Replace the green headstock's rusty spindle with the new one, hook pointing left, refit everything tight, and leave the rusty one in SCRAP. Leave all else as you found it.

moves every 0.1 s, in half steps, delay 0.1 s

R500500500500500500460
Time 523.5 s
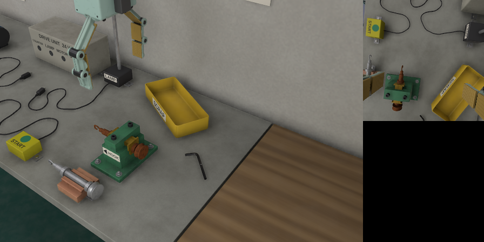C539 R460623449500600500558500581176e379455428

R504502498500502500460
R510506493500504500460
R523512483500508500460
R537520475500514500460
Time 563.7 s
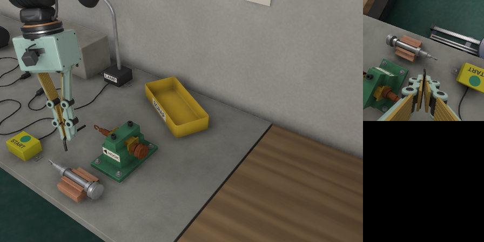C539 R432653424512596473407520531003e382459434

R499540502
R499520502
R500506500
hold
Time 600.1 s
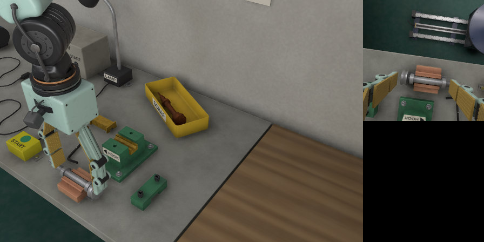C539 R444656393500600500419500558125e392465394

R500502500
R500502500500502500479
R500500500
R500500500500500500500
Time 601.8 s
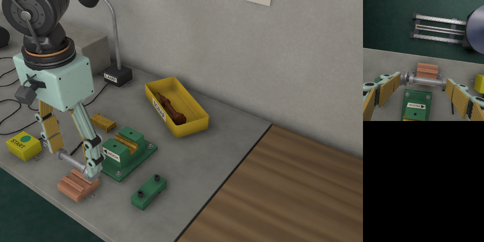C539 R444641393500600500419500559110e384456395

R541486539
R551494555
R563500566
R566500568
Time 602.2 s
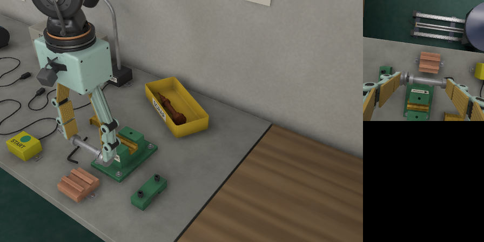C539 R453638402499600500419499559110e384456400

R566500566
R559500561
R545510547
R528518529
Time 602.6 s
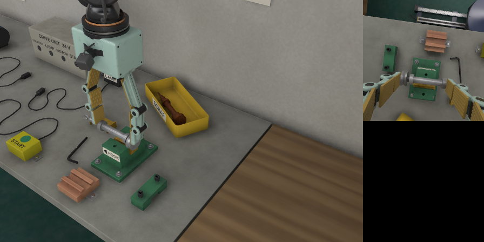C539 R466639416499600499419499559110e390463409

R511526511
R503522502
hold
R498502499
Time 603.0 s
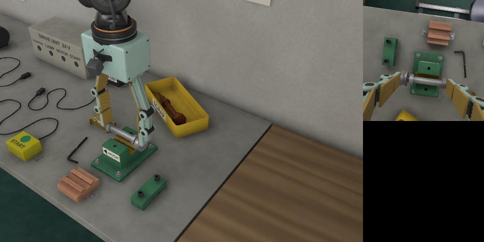C539 R468644418500600500419500559110e394467411

hold
hold
R499504502
R499510502
R500520500
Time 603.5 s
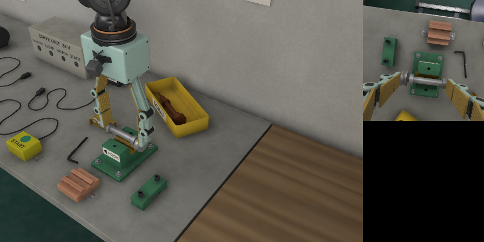C539 R468644418500600500419500559110e394468411

R498526499
R500522500
R500514500
hold
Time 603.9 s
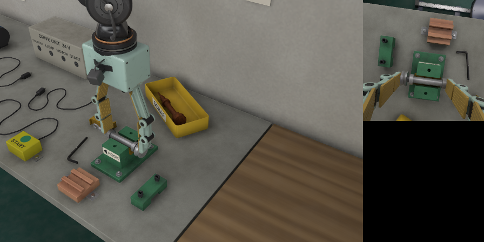C539 R468649418500600500419500559110e397471411

R500502500
hold
hold
R500502500500500500515
hold
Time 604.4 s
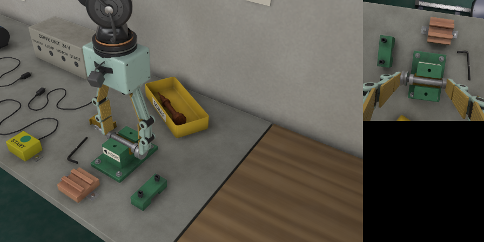C539 R468650418500600500419500559110e397471411

hold
hold
hold
hold
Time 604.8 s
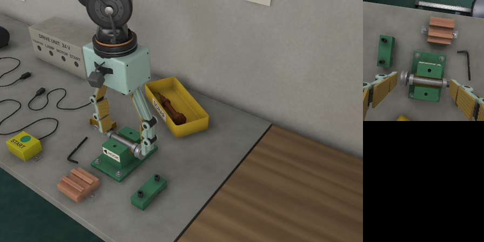C539 R468650418500600500419500559126e397471411

hold
hold
R500490500
R498480499500500500460
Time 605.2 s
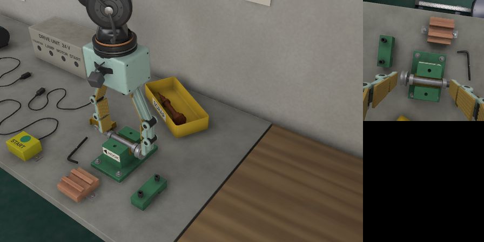C539 R468650418500600500419500559125e397471411

R498470499500500500460
R499466502500500500460
R492468514500500500465
R482476529
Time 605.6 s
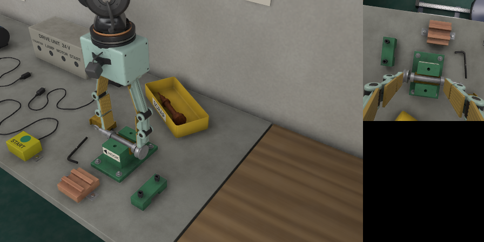C539 R468644418500600500419500559094e394468411

R469490554
R456496574
R446500587
R443500590
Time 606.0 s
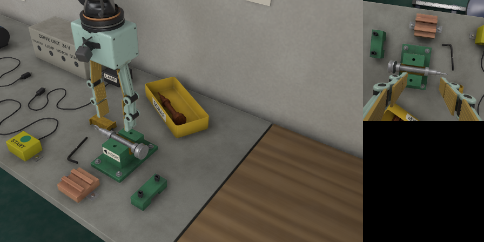C539 R460642431501600500419501559080e390463417

R445500589
R448502581
R460514562
R474532541
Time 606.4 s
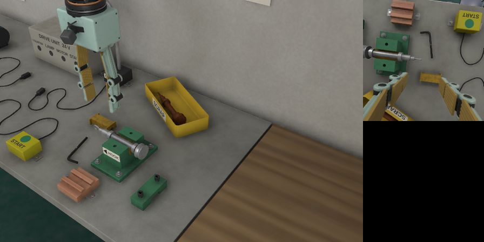C539 R449642449501600499419502559080e384460430

R488556519
R498570506
R501562498
R501540498
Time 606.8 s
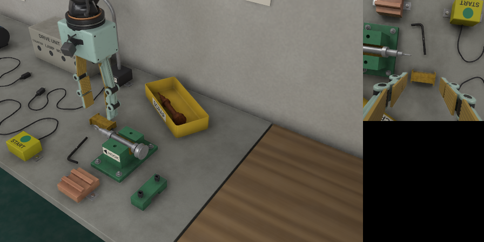C539 R446654452500600499419500559080e388466435

R498516499
hold
hold
hold
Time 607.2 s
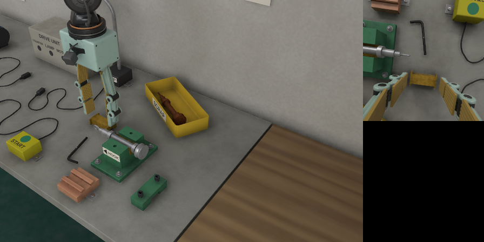C539 R446657452500600500419500559080e391470436

hold
R502506501
R502512501
R502518501
R500516500
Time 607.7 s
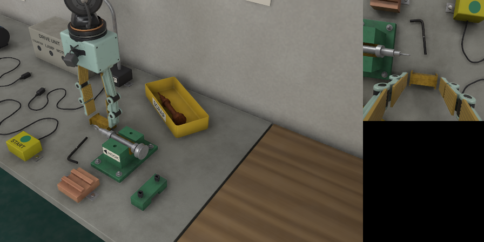C539 R447659452500600500419500559080e392471436

R500512500
R500508500
hold
hold
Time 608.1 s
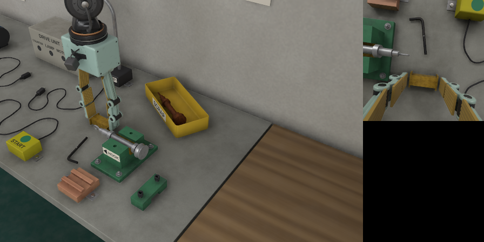C539 R447661452500600500419500559080e393473436

R500500500500500500483
hold
hold
hold
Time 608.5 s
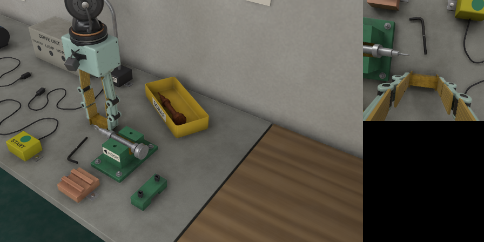C539 R447661452500600500419500559069e393473436

hold
hold
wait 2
R500488500
R500474500
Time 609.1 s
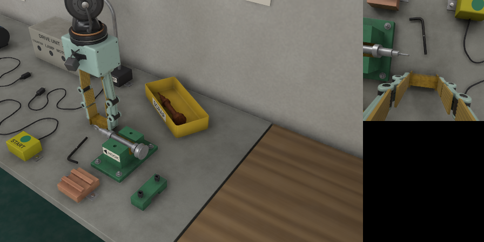C539 R447661452500600500419500559069e393473436

R498450499
R500434500
R500424500
R501428498
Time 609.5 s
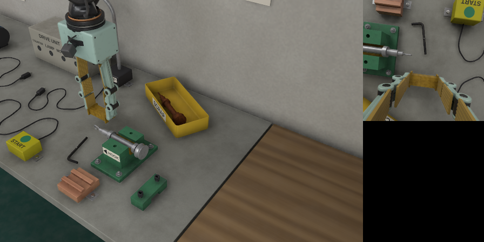C539 R447650452501600500419500559069e388466435

R507446488
R516464472
R531484450
R544496430
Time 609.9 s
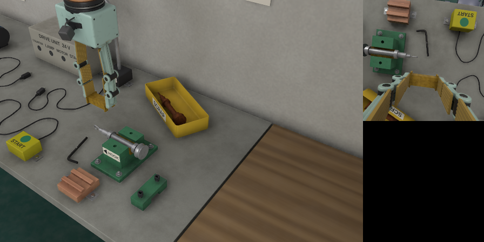C539 R449640448500600500419500559069e383459431

R549500417
R553500412
R549498414
R545500421
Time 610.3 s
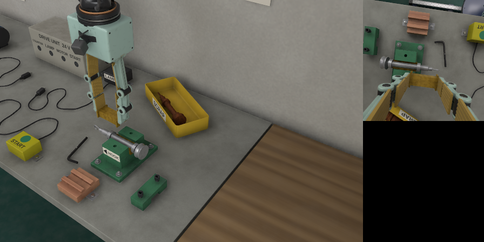C539 R459640431499600501419499559069e388462420

R535506441
R522512461
R512516481
R504514495
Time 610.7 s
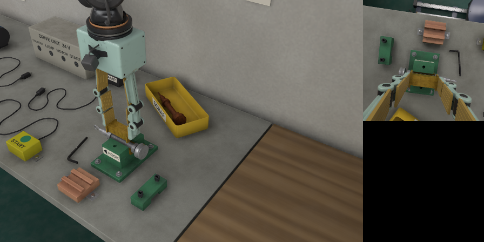C539 R466642420499600501419499559069e392465412

R499508502
hold
hold
hold
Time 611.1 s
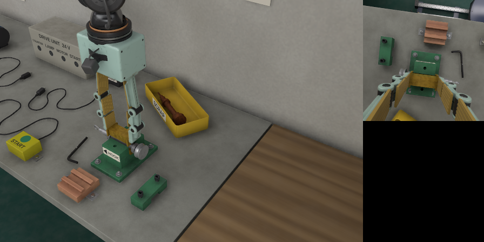C539 R466644420500600500419500559069e393466412

R502504501
R502508501
R502510501
R500508500
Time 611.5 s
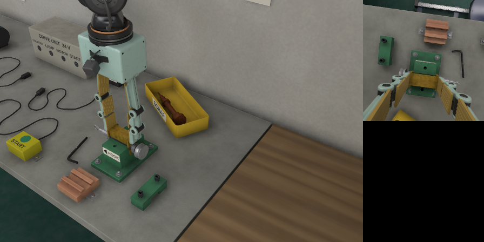C539 R466645420500600500419500559069e394467412

hold
R498500499
R497498498
hold
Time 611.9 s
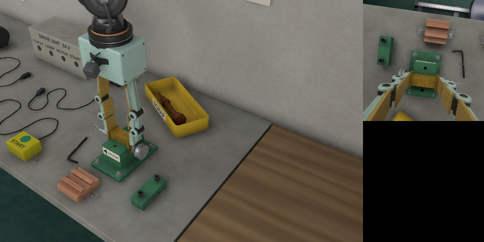C539 R466646420500600500419500559069e394468412

R498502499
R500504500
R500506500
R500508500
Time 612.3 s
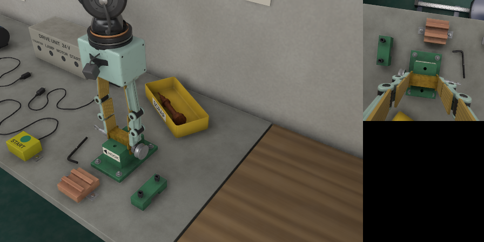C539 R466647420500600500419500559069e394468412

hold
hold
hold
R500500500500500500510
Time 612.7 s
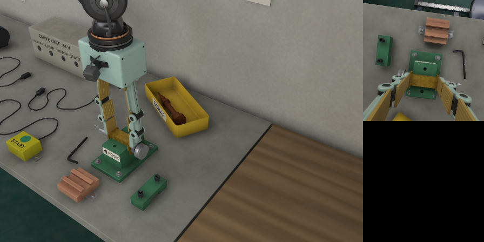C539 R466647420500600500419500559069e395469412

hold
hold
hold
hold
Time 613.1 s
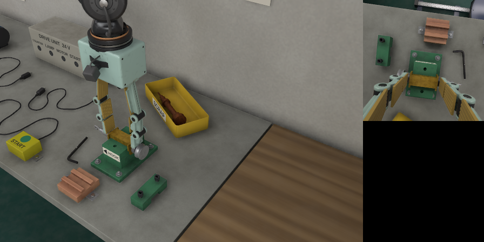C539 R466647420500600500419500559079e395469412

hold
R500488500500500500473
R501478498
R507470488
R515474474
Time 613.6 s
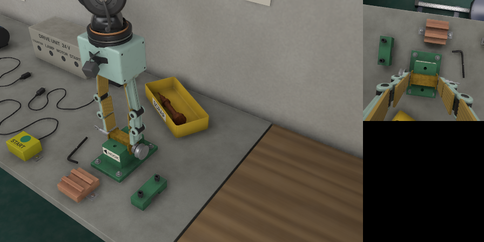C539 R466644419501600500419500559066e394467412

R525484451
R535494431
R543502417
R546502414
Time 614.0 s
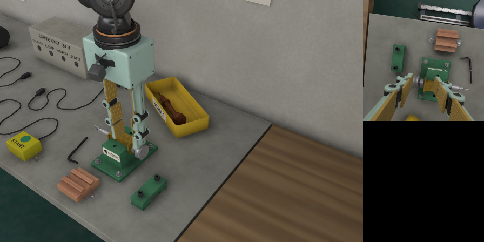C539 R473641408500600500419500559052e394467406

R545500418
R541502423
R531512443
R519528462
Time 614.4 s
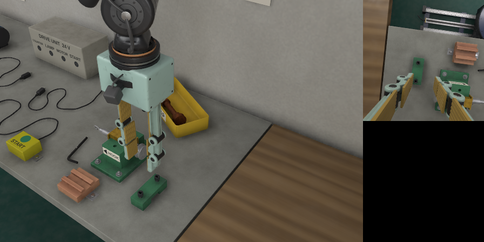C539 R482642391499600501419499559052e399473395

R509546482
R502558494
R500550503
R500530503
